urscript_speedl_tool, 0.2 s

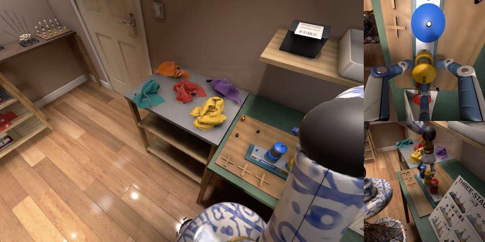R 463 544 256, 1 100 0, 86 0 52, 57, tips 0 -37 147, 32 18 147, -31 19 146. Base. Camera 682, 0 78 63, 100 0 0

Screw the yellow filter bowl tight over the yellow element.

speedl(in_tool([0.002, 0.002, -0.002, 0.00, 0.00, -2.13]), a=5)
rq_move(152)
set_thumb([0.000, 0.000, 0.000])
set_index([0.000, 0.000, 0.000])
set_middle([0.000, 0.000, 0.000])
set_base([0.000, 0.000, 0.00])
